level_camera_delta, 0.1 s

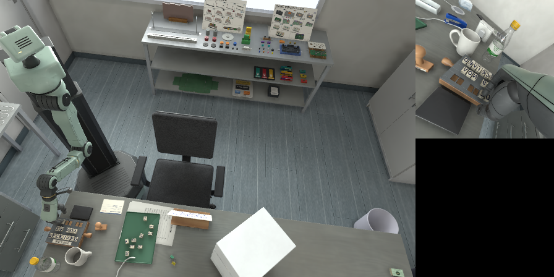R -730 1431 396, 2 99 10, -16 10 -98, 14, tips 19 33 149, 20 79 149, 8 52 90, -13 48 79. Base. Camera 1500, 4 84 55, 100 -5 0

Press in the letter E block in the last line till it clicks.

R501497501500500500501t500500500i499502501m500500500r500500500 B500500500
